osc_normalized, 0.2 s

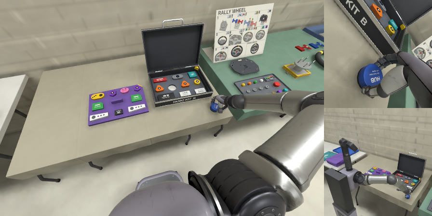R 445 -443 25, 0 0 -100, 100 -2 0, 49, tips 13 7 105, 20 68 105, 6 68 105, -8 34 49. Base. Head -14 57. Camera 118 -20 663, 52 -13 -84, -25 -97 0

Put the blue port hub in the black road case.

[0.007, 0.008, 0.137, 0.008, -0.001, 0.007, 0.15, 0.000, 0.000, 0.000, 0.000, 0.000, 0.000, 0.000, 0.000, 0.000, 0.000, 0.000, 0.000, 0.000, 0.000, 0.000, 0.000, 0.000]
